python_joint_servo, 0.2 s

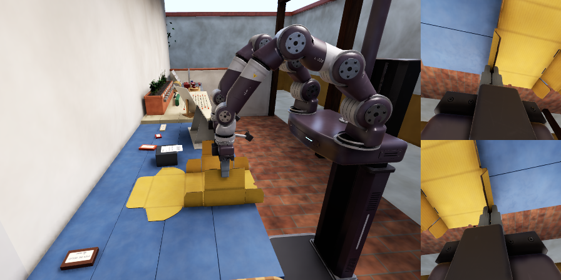R joints -8 35 21 90 -1 34 8, 483 -135 934, 1 -1 -100, 0 -100 1, 7. L joints -8 38 15 92 0 35 8, 486 132 934, -1 1 -100, 0 -100 -1, 6. Torso joints 749. Base. Camera 582 789 1344, -6 -92 -39, -100 7 -1
right.servo_j([-0.132, 0.608, 0.366, 1.568, -0.014, 0.591, 0.145])
right.gripper.move(0.007)
left.servo_j([-0.136, 0.670, 0.270, 1.598, -0.009, 0.608, 0.143])
left.gripper.move(0.006)
torso.move(0.749)
base.move(0.000, 0.000, 0.000)

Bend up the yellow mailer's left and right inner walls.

right.servo_j([-0.131, 0.610, 0.366, 1.567, 0.002, 0.590, 0.127])
right.gripper.move(0.000)
left.servo_j([-0.135, 0.671, 0.268, 1.596, 0.007, 0.611, 0.129])
left.gripper.move(0.000)
